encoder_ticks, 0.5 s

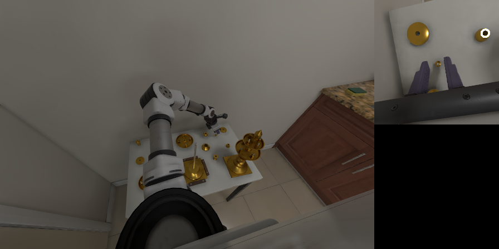R joints -3 103 133 85 50 27 34, 731 -358 63, 1 -44 -90, -100 -4 1, 27. Torso joints 672. Base. Head -14 48. Camera 246 -19 741, 65 -16 -74, -25 -97 0
2014,3214,3561,3015,2621,2350,2429,27,672,0,0,2048,1886,2594

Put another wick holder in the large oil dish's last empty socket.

2037,3160,3575,2966,2635,2337,2439,27,672,0,0,2048,1885,2595
